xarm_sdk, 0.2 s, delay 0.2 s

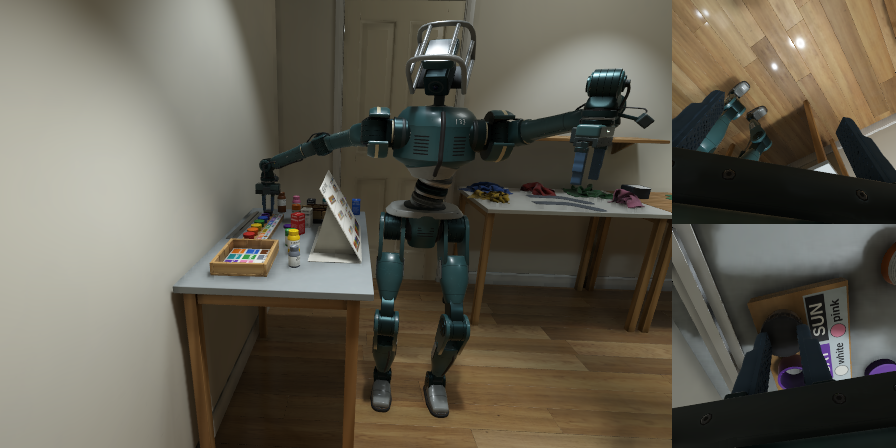R -248 -707 838, 1 -1 -100, -3 100 -1, 26. L 535 273 1159, 0 0 -100, 71 -71 0, 110. Base. Camera 1455 -254 1299, -95 -7 -29, -8 100 2
right.set_servo_cartesian([-248.0, -706.6, 838.4, -179.2, 0.3, -178.4])
right.set_gripper_position(203)
left.set_servo_cartesian([534.6, 272.7, 1158.9, -179.9, -0.2, 44.9])
left.set_gripper_position(850)
base.move(0.0, 0.0, 0.0)

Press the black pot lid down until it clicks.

right.set_servo_cartesian([-245.2, -704.7, 840.3, -179.4, 0.5, -178.3])
left.set_servo_cartesian([533.4, 269.4, 1160.4, -179.8, -0.4, 44.9])
